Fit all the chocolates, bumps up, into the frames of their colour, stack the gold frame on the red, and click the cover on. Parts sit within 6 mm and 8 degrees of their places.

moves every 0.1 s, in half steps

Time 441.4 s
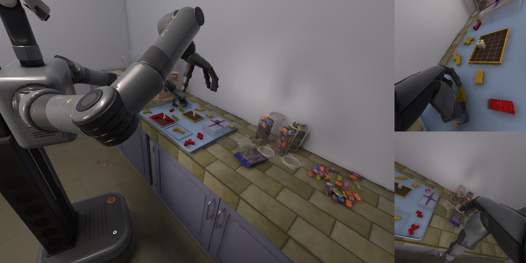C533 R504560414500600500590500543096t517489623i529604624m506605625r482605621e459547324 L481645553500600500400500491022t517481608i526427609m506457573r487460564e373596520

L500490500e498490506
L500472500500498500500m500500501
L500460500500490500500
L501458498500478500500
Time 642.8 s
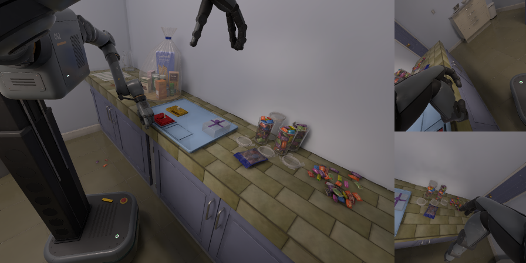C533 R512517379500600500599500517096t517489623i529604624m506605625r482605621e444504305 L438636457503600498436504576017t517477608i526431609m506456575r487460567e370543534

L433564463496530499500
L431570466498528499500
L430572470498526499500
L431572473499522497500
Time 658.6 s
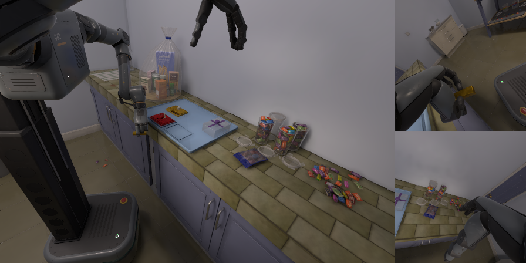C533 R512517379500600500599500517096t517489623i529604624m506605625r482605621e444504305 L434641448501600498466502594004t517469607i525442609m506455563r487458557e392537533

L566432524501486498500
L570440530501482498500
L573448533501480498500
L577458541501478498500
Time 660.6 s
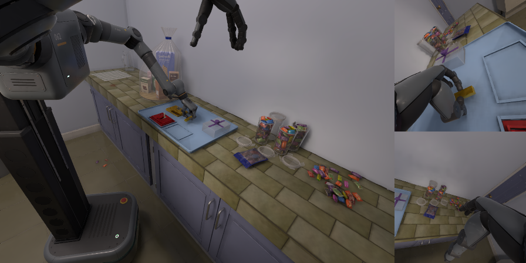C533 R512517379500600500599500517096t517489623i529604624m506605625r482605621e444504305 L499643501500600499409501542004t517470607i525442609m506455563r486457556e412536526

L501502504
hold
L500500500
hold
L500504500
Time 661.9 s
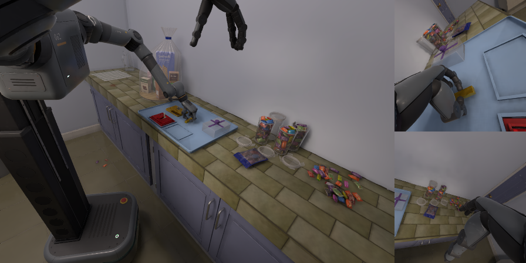C533 R512517379500600500599500517096t517489623i529604624m506605625r482605621e444504305 L499646502500600500409501540004t517470607i525442609m506455563r486457556e413538524

hold
Lt501496499i500504497
Lt500501500i500501500
Li500499500
Lt500502500i500498500
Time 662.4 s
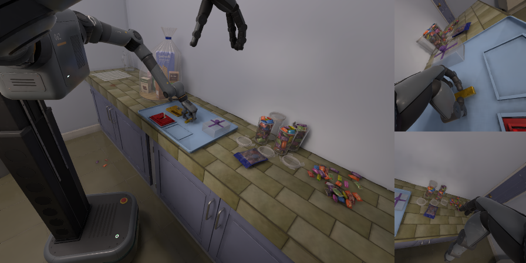C533 R512517379500600500599500517096t517489623i529604624m506605625r482605621e444504305 L499646502500600500409501541006t517471608i525442609m506455563r486457556e413538524

Lt500502500i500497500
Lt500503500i500497500
Lt501505500i501492500m500501504r500501504
Lt501503500m500500506r500503506
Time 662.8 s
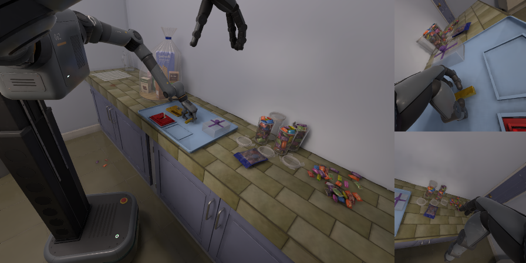C533 R512517379500600500599500517096t517489623i529604624m506605625r482605621e444504305 L499646502500600500409501541013t517476607i526435609m506456566r487458558e413538524

Lt500501500m500500506r500502508
Lt500499500m500500506
L498496499m500501505r500500504
L498488499m500501504
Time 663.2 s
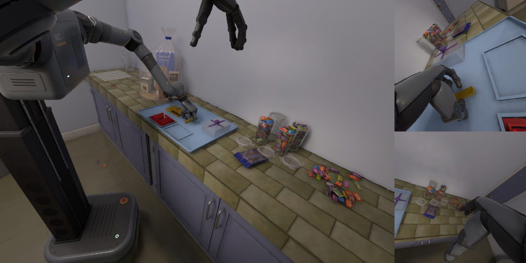C533 R512517379500600500599500517096t517489623i529604624m506605625r482605621e444504305 L499646502500600500409501541015t517475608i526432609m506456573r487460565e413538525

L500480500m500500502
L502470501r500500501e505472504
L500470500e498470506
L500472500e498480506
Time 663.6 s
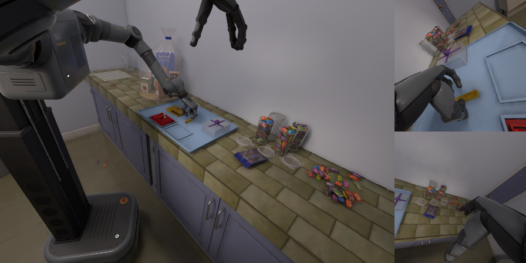C533 R512517379500600500599500517096t517489623i529604624m506605625r482605621e444504305 L499640502500600500409501541014t517475607i526432609m506456575r487460567e412533526

L498482499e499484504
L498492499e502492501
Le500498500
L500500500
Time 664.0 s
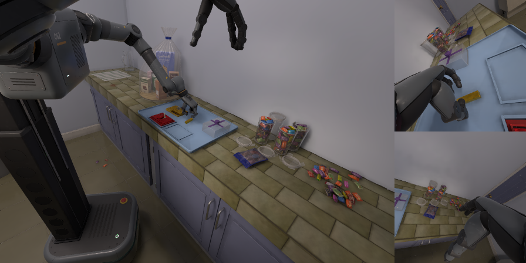C533 R512517379500600500599500517096t517489623i529604624m506605625r482605621e444503305 L499638502500600500409500540014t517475607i526432609m506456575r487460567e412531526

hold
Lt500501501i500499502
Lt499506508i500491510
Lt499519515i502478515
Lt500529513i503471511
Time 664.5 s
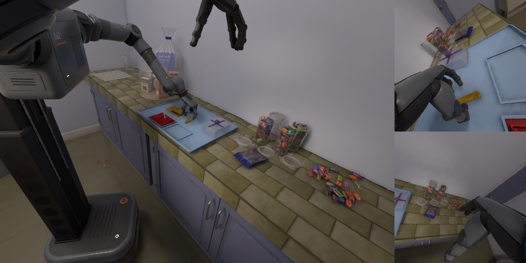C533 R512517379500600500599500517096t517489623i529604624m506605625r482605621e444503305 L499638502500600500409500541036t516488620i527415623m506456575r487460567e412531526

Lt501529506i502476504
hold
Lt500509499i500494499
hold
hold
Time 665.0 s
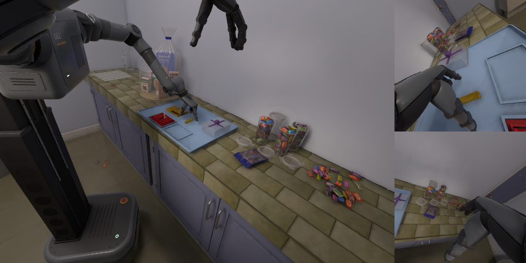C533 R512517379500600500599500517096t517489623i529604624m506605625r482605621e444503305 L499638502500600500409500541070t517513622i529396624m506456575r487460567e412531526

L500500500497494501500t500495501i500505501
L500500500496490501500t500496501
L497502501492482497500t500496501
L496502501489476496500t500495501i500501499
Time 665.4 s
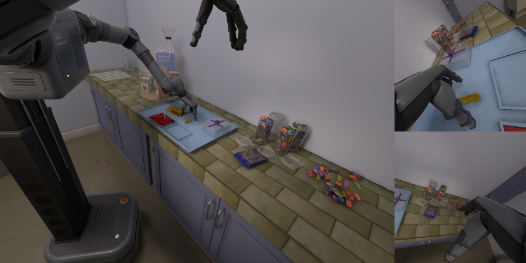C533 R512517379500600500599500517096t517489623i529604624m506605625r482605621e444503305 L499639502501600495405503531061t517508623i528405627m506456575r487460567e407536528

L494502504486470497500i500499499
L497500503486468497500i500498498
L497502501486466497500
L497502501485466495500
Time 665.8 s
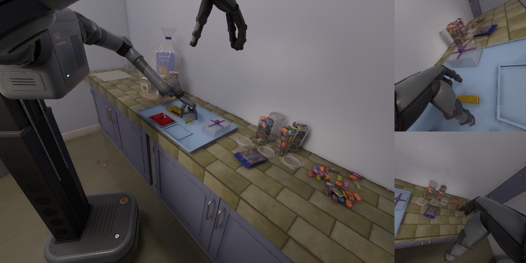C533 R512517379500600500599500517096t517489623i529604624m506605625r482605621e444503305 L499638502506599485400507506057t517504624i528405625m506456575r487460567e397547529

L497502501485466495500t499497500i500498500
L496502501484466496500t500492501i500504501m500500499r500500499
L496502501484466496500t500500499i500501500m500500501r500500501
L497504501485468495500t500503499m500500501r500500501
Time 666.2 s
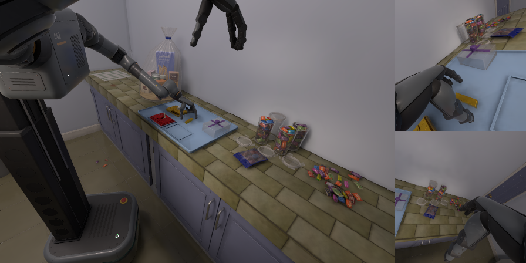C533 R512517379500600500599500517096t517489623i529604624m506605625r482605621e444503305 L498639503514596476403509479053t517500624i528406626m506456575r487460567e387558527

L497504501487466495500
L496502501486466497500t500502500
L496502499484466496500r500500499e472540477
L496502499484466496500
